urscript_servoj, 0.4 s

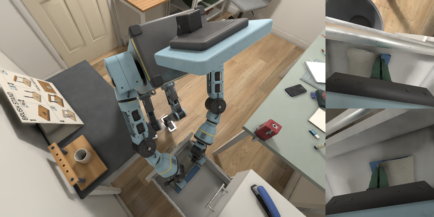R joints 82 12 -105 42 49 -43 -41, 565 -197 417, 28 -15 -95, -94 -23 -25, 2. L joints 79 -7 -105 36 49 -48 -8, 509 13 419, 23 5 -97, 94 23 24, 2. Torso joints 319. Base. Camera 536 -330 1567, -41 27 -87, 49 87 3
servoj([1.4372, 0.2034, -1.8340, 0.7385, 0.8503, -0.7486, -0.7179]) # right
rq_move(249) # right
servoj([1.3785, -0.1201, -1.8240, 0.6240, 0.8474, -0.8415, -0.1423]) # left
rq_move(249) # left
set_torso([0.319])
set_base([0.000, 0.000, 0.0000])

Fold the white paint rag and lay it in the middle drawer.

servoj([1.4386, 0.2014, -1.8320, 0.7366, 0.8489, -0.7530, -0.7101]) # right
rq_move(171) # right
servoj([1.3796, -0.1206, -1.8245, 0.6175, 0.8493, -0.8454, -0.1488]) # left
rq_move(171) # left
